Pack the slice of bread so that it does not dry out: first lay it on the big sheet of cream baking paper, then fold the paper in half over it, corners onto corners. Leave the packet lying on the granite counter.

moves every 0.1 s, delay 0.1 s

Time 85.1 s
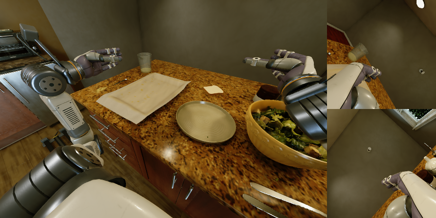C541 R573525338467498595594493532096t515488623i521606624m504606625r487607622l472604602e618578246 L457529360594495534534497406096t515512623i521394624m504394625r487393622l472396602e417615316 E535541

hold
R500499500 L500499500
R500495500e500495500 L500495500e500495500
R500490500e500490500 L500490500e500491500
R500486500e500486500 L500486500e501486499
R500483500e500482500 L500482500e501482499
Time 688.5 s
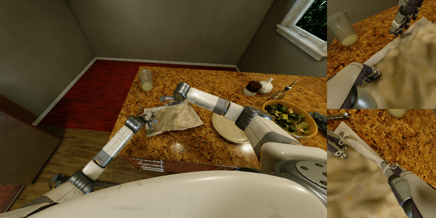C553 R519651356511593465476537590029t556604574i527643596m504653602r482644598l460623585e591597309 L481668347529596504496505400096t515508623i521396625m504396626r488395621l472398603e417630254 E491553

R515469496501505501500
R519470496501505501500 Lm500500499
R526475499501505501500
R534483503500505501500
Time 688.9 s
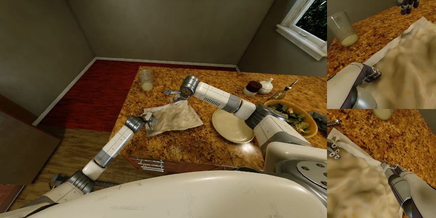C553 R527638354507594467482534592029t556604574i527643596m504653602r482644598l460623585e600592306 L481668347529595503496505400096t515508623i521396625m504396625r488395621l472398603e417630254 E491553

R539492506500504501500e528485486
R542497508500503500500 Lm500500501r500500501
R543500509500503500500
R543501509499503500500
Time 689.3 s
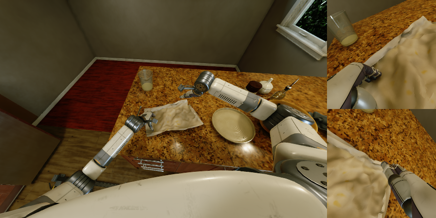C553 R544636357505594467487534593029t556604574i527643596m504653602r482644598l460623585e611586300 L481668347529596504496505400096t515508623i521396625m504395625r488395622l472398603e417630254 E491553

R542501509500503500500
R542501508500503500500 Lr499501500
R536500507500503500500
R528500506
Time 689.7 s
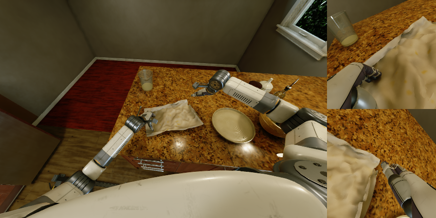C553 R561636360503594466491534594029t556604574i527643596m504653602r482644598l460623585e619582293 L481668347529596504496505400096t515508623i521396625m504396625r487395622l472398603e416630254 E491553

R515501504
R505501502500501500500
hold
R500500501
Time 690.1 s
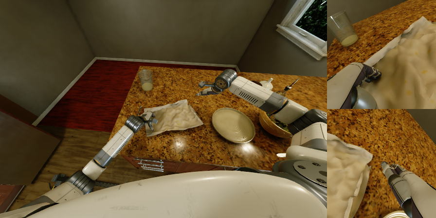C553 R565636361502594466492534594029t556604574i527643596m504653602r482644598l460623585e621581291 L481668347529596504496505400096t515508623i521396625m504396625r487395622l472398603e417630254 E491553

hold
Lr500501500
hold
R499500502
Lm500500499
R500500501
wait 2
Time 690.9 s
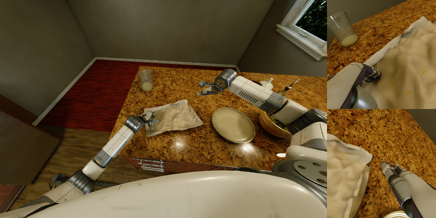C553 R565636361502594466492534594029t556604574i527643596m504653602r482644598l460623585e620581291 L481668347529596504496505400096t515508623i521396625m504396625r488395621l472398603e417630254 E491553

Lm500500501
hold
hold
hold
hold
hold
hold
hold
hold
hold
Lr499500500
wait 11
Lr500501500
hold
hold
Lr500500501
hold
Lm499501500
Lm500501500
hold
Lm500499500
hold
hold
Lr500500499
hold
hold
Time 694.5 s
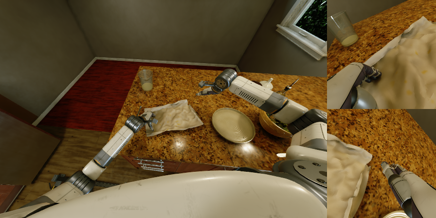C553 R565636361502594466492534594029t556604574i527643596m504653602r482644598l460623585e620581291 L481668347529596504496505400096t515508623i521396625m504395625r488395622l472398603e417630254 E491553

hold
hold
Lm500501500
hold
hold
hold
Lm501501500
hold
hold
hold
Lr500500501
hold
Lm499500501
Lm499500500
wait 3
Lr499501500
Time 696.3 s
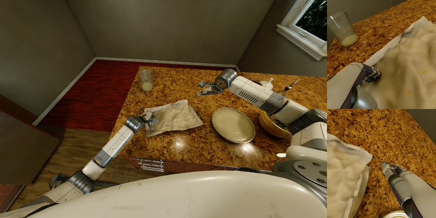C553 R565636361502594466492534594029t556604574i527643596m504653602r482644598l460623585e620581291 L481668347529596504496505400096t515508623i521396625m504395626r487395621l472398603e417630254 E491553

hold
hold
Lr499501500
hold
Lm500499500
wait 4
Lm501500501r500501500
hold
hold
L500503500t498497501i500501500r500503500l500501501
L500496500t499482502i500512500m500511499r500513500l500510505
L499487500500501500500t500483501i500513500
L499480501i500511500m499511500r500512500l500509504
L497478502501502500500t501492499i500512500m499512500r500512500l500511502
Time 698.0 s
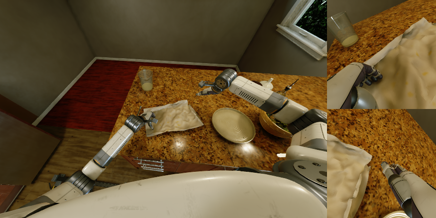C553 R565636361502594466492534594029t556604574i527643596m504653602r482644598l460623585e620581291 L481664346529596503496505400071t515492625i521408625m504405625r487407621l472407608e416630254 E491553

L493479506502504501500t500498500i500511500m500512500r500511500l500511501
L487481511503506502500t500497500i500505500m500511500r500505500l500505500
L481483518504508502500t500498500i500503500m500505500r500503500l500502500
L476486521505510503500t500493500i500504500m500501500r500502500
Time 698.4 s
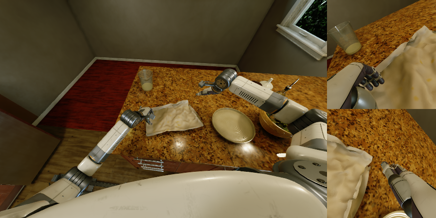C553 R565636361502594466492534594029t556604574i527643596m504653602r482644598l460623585e620581291 L477656350527596505489508401054t515488624i521418625m504419625r487418621l472417609e410626259 E491553

L475488522506510503500t501476496i500514498m500505499e476481514
L476487521506510503500t500494500i500503500m500503500
L476487521506510504500t500506500i500497500m500501500
L476487521506509504500
